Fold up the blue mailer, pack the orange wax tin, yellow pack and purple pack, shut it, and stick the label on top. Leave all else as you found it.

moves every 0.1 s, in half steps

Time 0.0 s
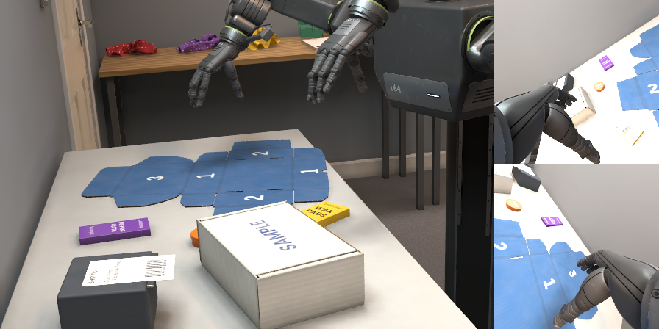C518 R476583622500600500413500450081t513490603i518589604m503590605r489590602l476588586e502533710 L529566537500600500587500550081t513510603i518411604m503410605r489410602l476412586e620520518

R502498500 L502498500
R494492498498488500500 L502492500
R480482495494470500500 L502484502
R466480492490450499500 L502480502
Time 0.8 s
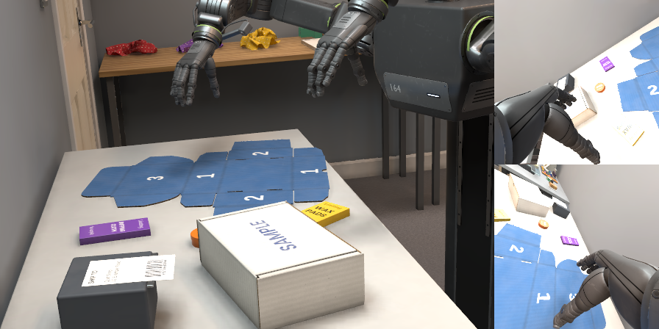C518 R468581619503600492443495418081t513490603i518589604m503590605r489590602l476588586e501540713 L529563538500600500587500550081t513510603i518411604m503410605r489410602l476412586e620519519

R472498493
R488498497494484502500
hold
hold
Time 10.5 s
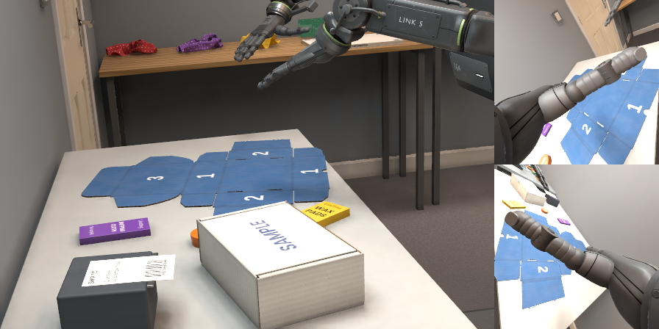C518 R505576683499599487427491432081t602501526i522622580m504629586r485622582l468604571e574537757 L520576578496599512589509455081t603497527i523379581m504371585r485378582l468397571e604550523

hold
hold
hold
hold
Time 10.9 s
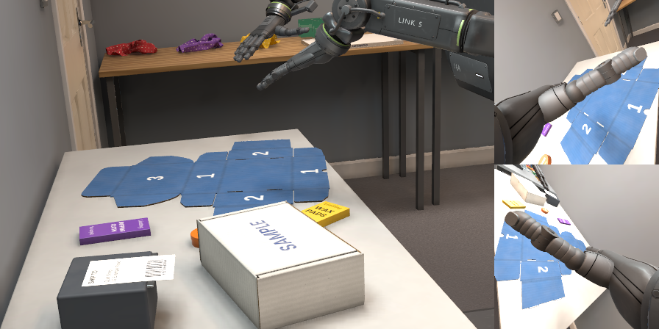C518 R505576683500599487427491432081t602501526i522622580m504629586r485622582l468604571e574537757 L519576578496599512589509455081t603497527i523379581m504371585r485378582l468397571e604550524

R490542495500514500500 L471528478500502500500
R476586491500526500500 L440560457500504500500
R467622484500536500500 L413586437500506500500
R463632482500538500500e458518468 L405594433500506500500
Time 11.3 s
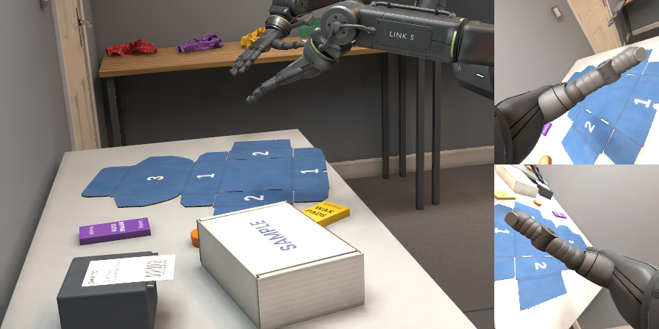C518 R502587682498599488420491441081t602501526i522622580m504629586r485622582l468604571e572539756 L512583572497599512588509453081t603497527i523379581m504371585r485378582l468397571e600553525

R469634484500536500500 L405594431498506502500
R475634487500532502500 L409594433498506502500
R486626493500522502500 L411596435
R494618496 L419602444498504502500
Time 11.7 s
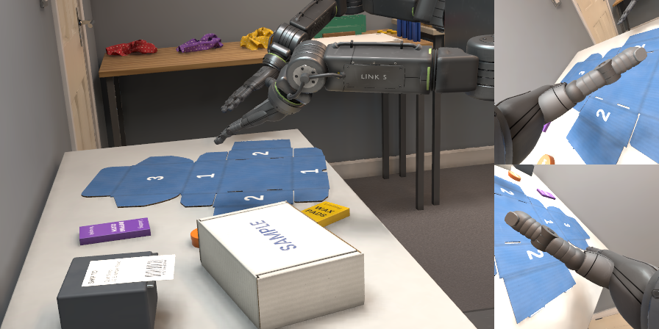C518 R497609679496599489410492457081t602501526i522622580m504629586r485622582l468604571e565544750 L496599561498599512586508450081t603497527i523379581m504371585r485378582l468397571e590560532

R500600500 L444610461e441548555
R502582500 L473614481
R504552500 L494604494
L502588498
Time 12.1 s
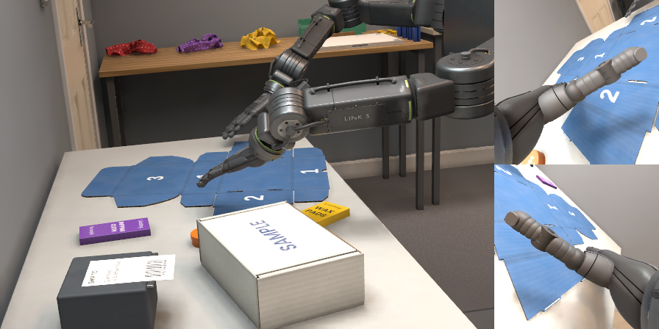C518 R496624679496599489410491458081t602501526i522622580m504629586r485622582l468604571e562552748 L489617556498599512585508448081t603497527i523379581m504371585r485378582l468397571e583568539

L502556500
L502528500
hold
hold
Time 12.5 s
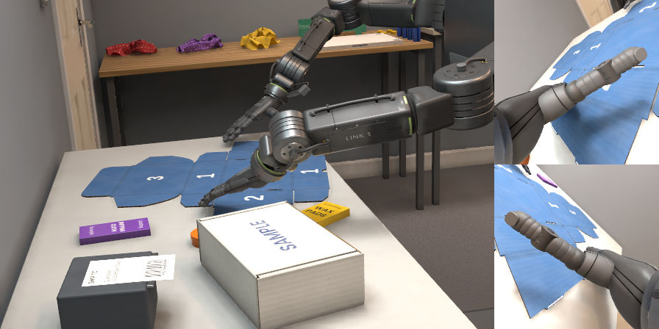C518 R496625679496599488410491458081t602501526i522622580m504629586r485622582l468604571e562552748 L489625556497599512585509449081t603498527i523379581m504371586r485378582l468397571e582571540

hold
hold
R502502500 L502502500
R502506500 L502506502
R502510500 L502508502
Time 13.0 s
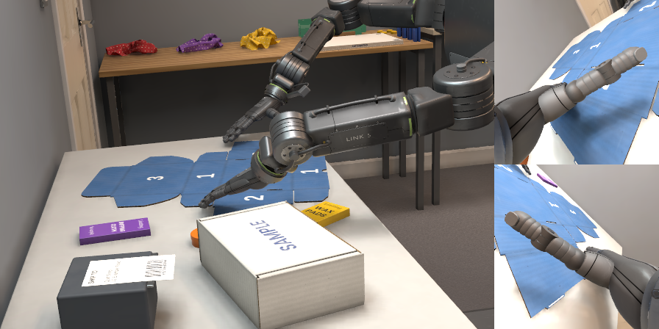C518 R496625679496599489410491458081t602501526i522622580m504629586r485622582l468604571e562552748 L489625556497599512585509449081t603498527i523379581m504371586r485378582l468397571e582572540

R502510500 L502510502
R502510500 L504510500
R502510502 L504510500
R500512502 L504510500
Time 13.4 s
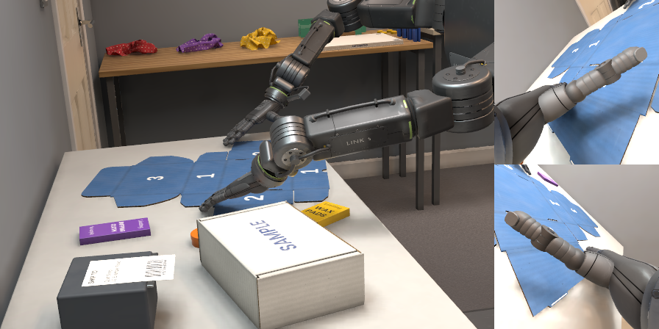C518 R496627679496599488410491458081t602501526i522622580m504629586r485622582l468604571e562554748 L489627556497599512585509449081t603498527i523379581m504371586r485378582l468397571e582573541

R500512502 L502510502
R502512500e492502492 L502510502
R502512500m500499501 L502512502m500501501
R502498500m500499500r500503496 L502498500m500502503
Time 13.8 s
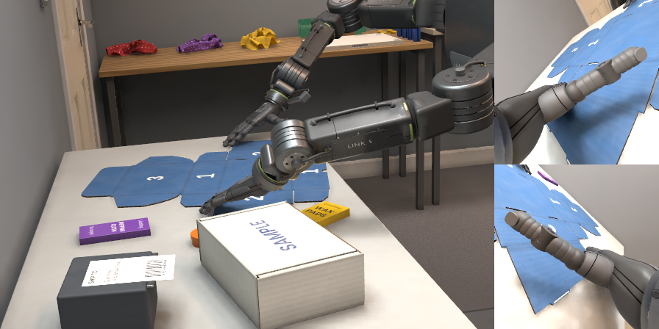C518 R496629679495599488410490458081t602501526i522622580m504631584r485623581l468604571e561554748 L489629556496599512585509449081t603498527i523379581m504370584r485378581l468397571e582573541

Rm499500499r500504493 Li500498496m500504504r500501501
Rm499498501r500504493 Li501496493m500505506r499501500
Rm499497504r500499500 Li500498496m499506506r500501500
R502498500m499495506r500497505 Li500499498m499506506
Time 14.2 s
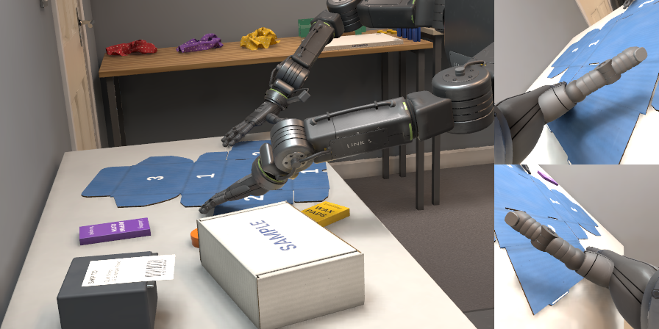C518 R496628679495599488410491458081t602501526i522622580m503630584r485625576l468604571e561554748 L489628556496599512585509449081t603498527i523377579m504371586r485379582l468397571e582573541

Rm499494507r500496506 Li500500501m499506506
R502500500m500494507r500497504
R510500501 L508502504500500498500m499504505
R518502501500498498500m501495506 L514502509i500501501m500504504
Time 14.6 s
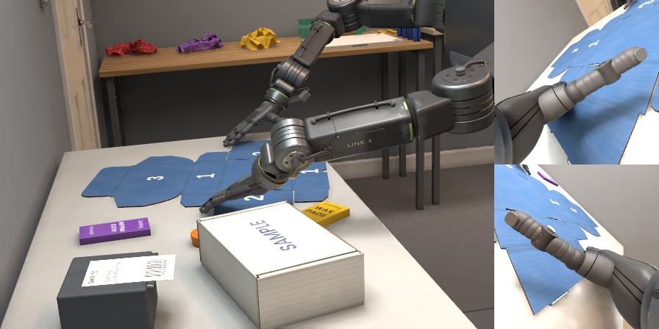C518 R497628679495599488410490458081t602501526i522622580m503628586r485622582l468604571e561554748 L489628556496599512585509449081t603498527i523378580m503371586r485379582l468397571e582573541

R527502515 L517502511m500503504
R530502534m502496504 L521500513m502503503
R532502548500498498500 L527500523i500501501m504503503
R531502554500496498500m500497503 L534500540498500496500m505503502
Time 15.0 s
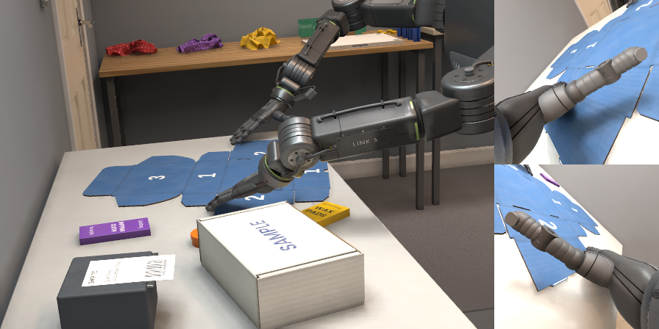C518 R501628684495599488410490457081t602501526i522622580m506628587r485622582l468604571e565554752 L492628559496599512585509449081t603498527i523379581m503371586r485379582l468397571e585573538

R531502552500494498500m498497502 L541500550498498496500m505503502
R529502550500494498500m495498501 L547500553500496498500
R530502546500492498500m494498501e539500530 L553500551500496498500m502503503
R528502541500492498500m494499501e537510530 L558500547500494498500m500503504
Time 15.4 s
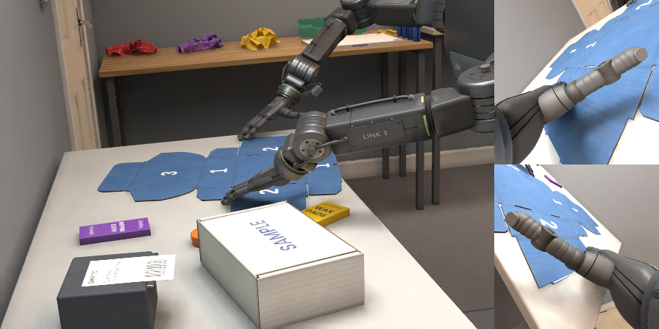C518 R505628691496599488412491454081t602501526i522622580m502628585r485622582l468604571e572553758 L498628566497599511587509451081t603498527i523380581m506372585r485379581l468397571e590571533

R530502536500490498500m496499501 L562500545500494498500m497504506
R528500532500488498500m500497504 L568498542500492498500m496505507
R529500524500486498500m504495507e527504519 L574500538500492498500m496506507
R529500516500486500500m509495507 L580500532500490498500
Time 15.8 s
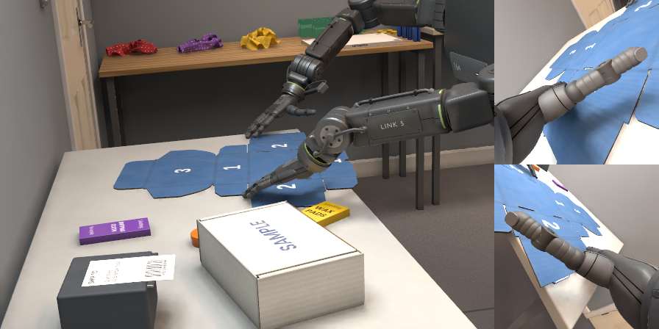C518 R510628697497599487415491447081t602501526i522622580m501630585r485622581l468604571e578554763 L510628574496599511589509456081t603498527i523380581m500372586r485379581l468397571e597569528

R528500507500486500500m511494507 L587502526500488498500m502502502e552484471
R528500501502486500500m512493507 L591502523500486498500m507498497
R520502499502488498500m508498501 L593502515500486498500m511495493
R512500499m501504495 L592500511500486498500m513496492
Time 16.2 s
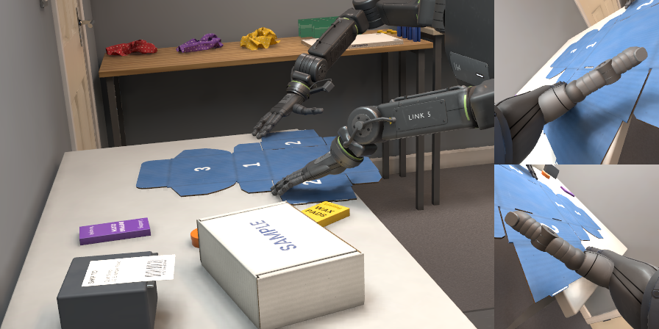C518 R514628698497599487420490441081t602501526i522622580m511628587r485622581l468604571e582555765 L525628577495599511593509463081t603498527i523380581m507368582r485379581l468397571e607567523

R502490498m492506493 L568498505500490498500m510498495
R496474498m486505493 Lm500502502r500500501
R495440490m488504494 L510486499m493503505
R497414482m497500500 L496472496m491503506
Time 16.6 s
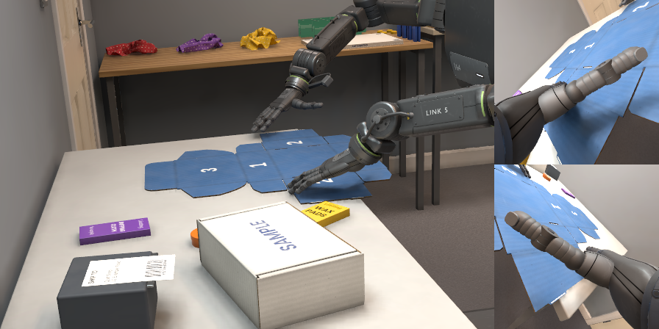C518 R513623697498599488420491441081t602501526i522622580m499632581r485622581l468604571e582554765 L531627578495599511594508466081t603498527i523380581m508369583r485378582l468397571e613566521

R499422482m503499501 L493438486m494502504
R503452490m505498503 L495414476
R502480496m503497504 L499422478
L501452486
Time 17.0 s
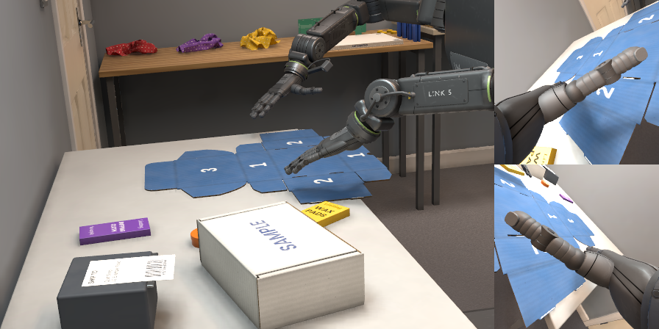C518 R513614695498599488420491441081t602501526i522622580m503630584r485622581l468604571e583551765 L530615574495599511594508466081t603498527i523380581m504371585r485379582l468397571e615562520

hold
hold
hold
hold
R499474474500496500500t493492525i497480518m500465519r504463521l506487513 L533482530
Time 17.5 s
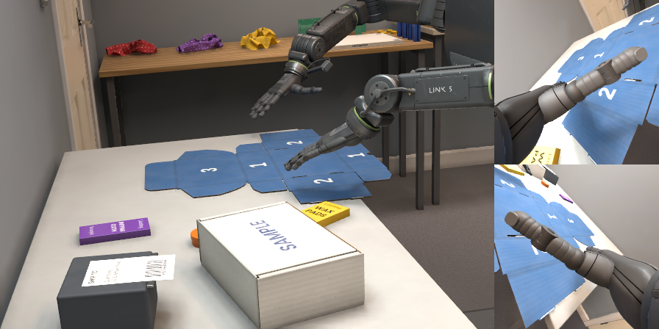C518 R513614695498599488420491441081t602501526i522622580m503629586r485622581l468604571e583551765 L530614574496599511594508466081t603498527i523380581m504371585r485379582l468397571e616562520

R495454448500492500500t476487550i495457525m500450519r504458521l509476519 L563468557502502500500
R484452427500482502500t453490565i496459522m500454514r504462515l508477517 L591476569510516503500
R474466423500472502500t430502556i498471509r502481503l504485509 L605498563518532503500
R464482422500466502500t430513533i500484501m500490500r501487500l501493503 L611520552524546501500
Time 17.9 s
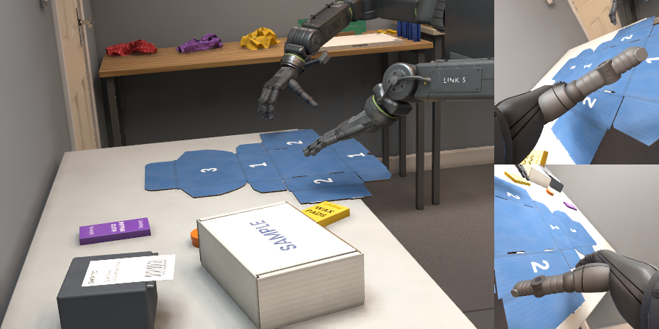C518 R511609687499599488424491436081t573488582i518583605m504582605r489581602l476582589e576549761 L540611582495599513592510462081t603498527i523380581m504371585r485379582l468397571e622561518

R460490424500464502500i500487500m500489500r500487500l501491502 L612532546528554501500
R460492424500464504500i500487500m500488500r500488500l501490502e433494438 L612536544532558504500
R460494426500464504500t493509500i500487500m500488500r500488500l501489500 L610538542534558504500
R460492426498462504500t498510500i500488500m500488500r500488500 L610536542534558506500
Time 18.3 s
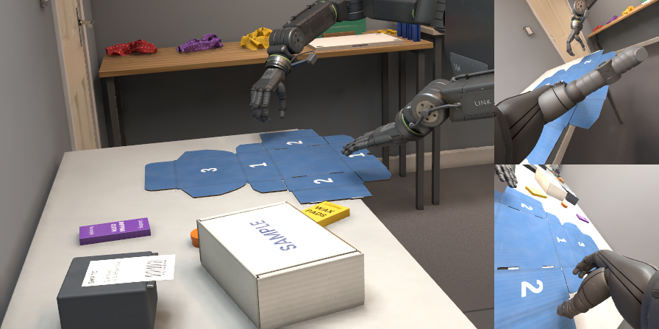C518 R504607673501599488441491420051t513502604i518564605m504567605r490565602l478567594e565548751 L561616592501595531574520436081t603498527i523380581m504371585r485379582l468397571e632560517

R460492426498462502500t499512500i500488500m500488500r500488500 L610538544532554504500
R460492426498462504500t500511500i500489500m500488500r500489500l499496499 L610540550524540503500
R460492426500464504500t500511500i500495500m500489500r500495500l499490500 L607546554516524503500
R462492426500464504500t500511500i500495500m500495500r500496500l500488500 L580562542506512500500
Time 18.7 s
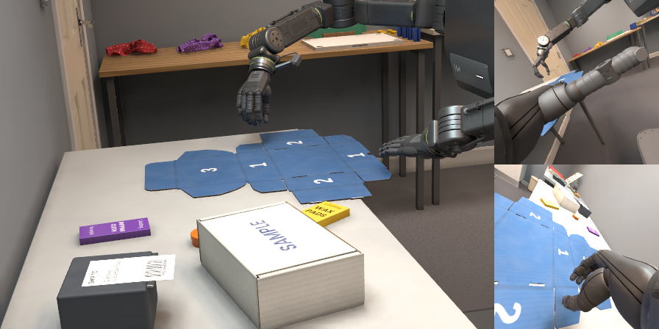C518 R497606661502599488460490409024t512516605i518551605m504553605r490552602l477560592e555552739 L579623600508590543555532423081t603498527i523380581m504371585r485379582l468397571e637561517

R462492428500464504500t500512500i500498500m500496500r500498500l500495500 L545576524e478524501
R464498430500468502500t500505500i500499500m500499500l501496500 L516588509e460534504
R467506436500474502500t501510497i499493498m500496499l500498500 L502590504
R479520445500482502500t500502500i500499500m500499500 L487574513500500500500
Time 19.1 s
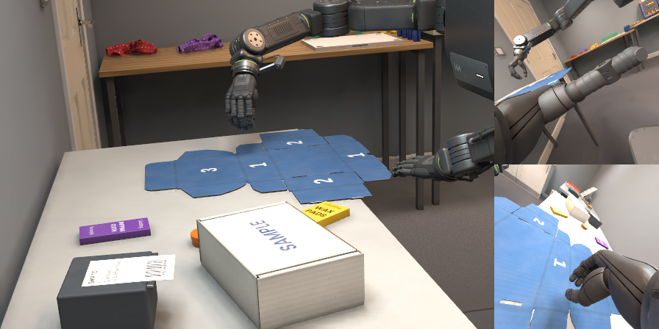C518 R490606649504599489478490403011t513526604i518549605m504549605r490550602l477552592e548556724 L584636603509589544554533422081t603498527i523380581m504371585r485379582l468397571e632566518

R490530455t501506498i500498499m500499499 L471552527
R496538462t502517494i500493497m500496498 L452530542
R498540466t500501501i500502501m500501501 L439516553
R498542466t500508498i500496499m500498500e492522462 L431508557
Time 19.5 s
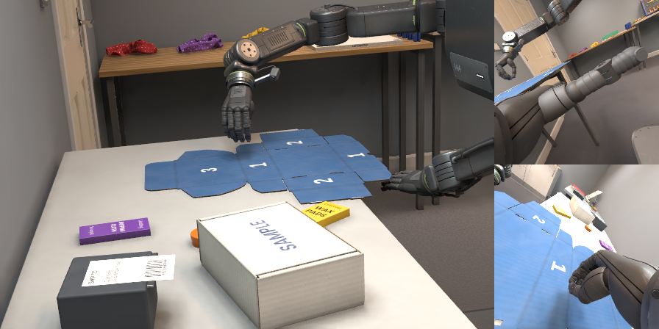C518 R489611642503599489482490402000t514536602i518545604m504546604r490550602l477551592e546560716 L577644608510589544554533422081t603498527i523380581m504371585r485379582l468397571e622573520

R498540468t499493503i500504501m500503501e494518462 L433502557
R499534478 L454500540
R501526488i500504501 L477498523
R502520496
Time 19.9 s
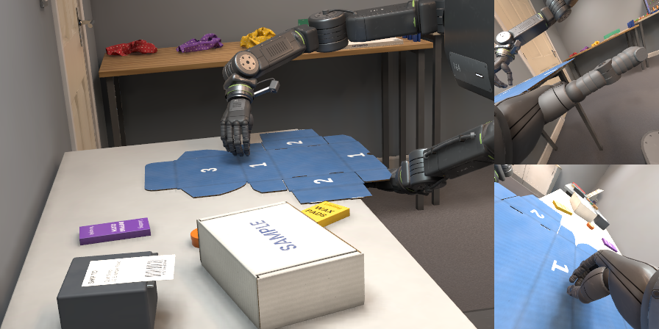C518 R488617637503599489482490402006t513530604i518548605m504549605r490550602l477551592e545562711 L568644615510589544554533422081t603498527i523380581m504371585r485379582l468397571e610575524

R504518500
R502518502
R502518502
R502520502
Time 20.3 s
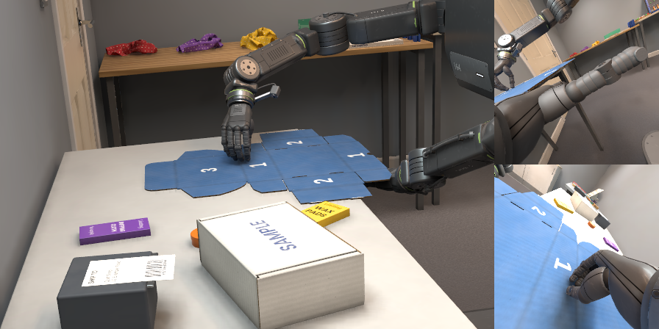C518 R488620637503599489482490402007t513530604i518549605m504549605r490550602l477551592e545564711 L568644616509589544554533422081t603498527i523380581m504371585r485379582l468397571e609575524

R502524500
R502526500
hold
Rt499497501
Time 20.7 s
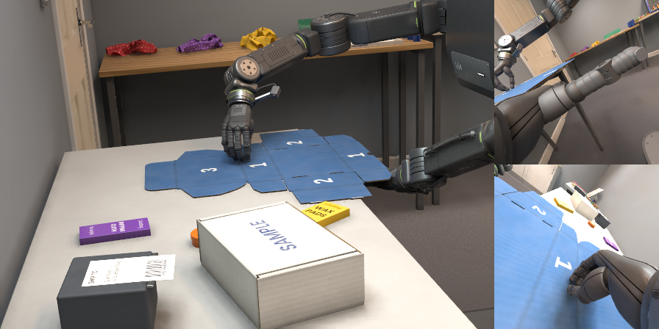C518 R488620637503599489482490402005t513532603i518549605m504549605r490550602l477551592e545565710 L569644616509589544554533422081t603498527i523380581m504371585r485379582l468397571e609575524

hold
Rt499496502
Rt498495502
hold
Rt498494502
L496502498
Rt498494502 L494502498
Rt498493502
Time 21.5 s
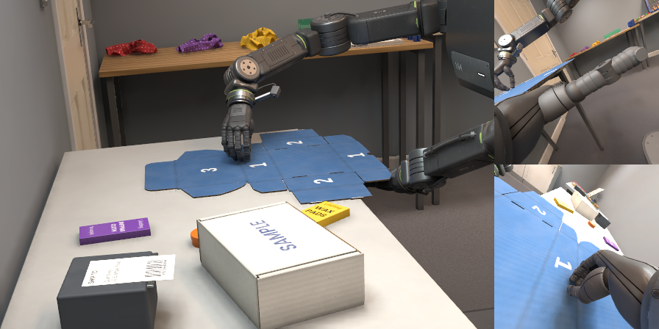C518 R488620637503599489482490402006t513531604i518549605m504549605r490550602l477551592e545565710 L568644616509589544554533422081t603498527i523380581m504371585r485379582l468397571e609576524

hold
hold
Rt498493502 L500454504500498500500
L502408506500496500500e481410487
Rt497492502 L498368506500494500500
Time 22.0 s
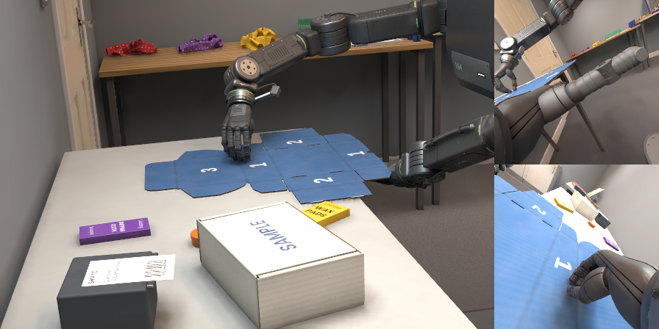C518 R488620637503599489482490402006t513531604i518549605m504549605r490550602l477551592e545565710 L568638616508589544554533423081t603498527i523380581m504371585r485379582l468397571e608570523

L492358504500494500500
Rt497492502 L474356501500494498500
Rt497492503 L458360498500494498500e516418495
Rt497491503 L442366495500494498500e520452495
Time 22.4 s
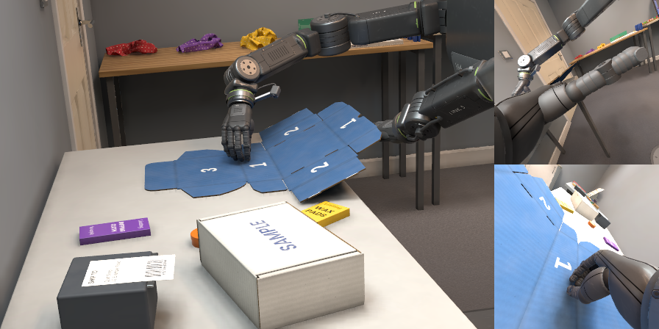C518 R488620637503599489482490402006t513531604i518549605m504549605r490550602l477551592e545565710 L565615616507589544557533425081t603498527i523380581m504371585r485379582l468397571e607551522

L428374492500494500500e514474497
L414382490500494500500l500501502
L408394489500494500500l500503504
L430426494l499504505
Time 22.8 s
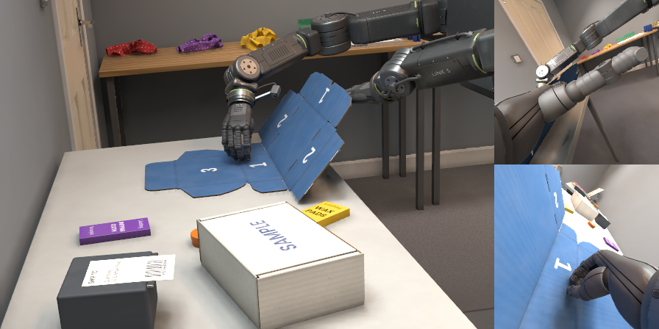C518 R488619637503599489482490402006t512530605i518549605m504549605r490550602l477551592e545564710 L553595615506590544560532427081t603498527i523380581m504371585r485379582l468399574e608546522

Rt498491501 L466466498l498502503
Rt497490501 L516520501502506502500l496498498
L554562499502514502500r500499499l495494492
Rt497490501 L572594494502520500500l496495493
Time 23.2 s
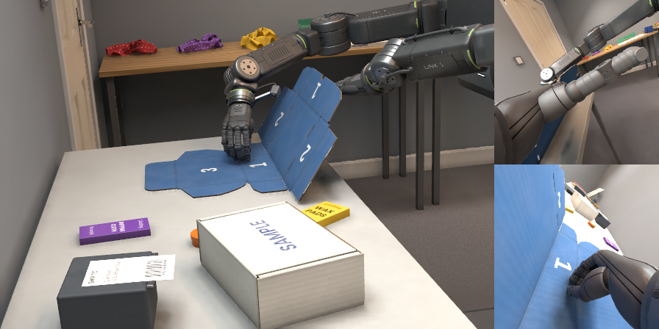C518 R488620637503599489482490402006t513530605i518549605m504549605r490550602l477551592e545564710 L552594614507589544558533425081t603498527i523380581m504371585r485379582l465399575e608548522

L575604486500522500500l499496495
Rt497490501 L578592470500520500500l502496495
L580568454500516500500l503496494
Rt497490502 L587532434l503498498
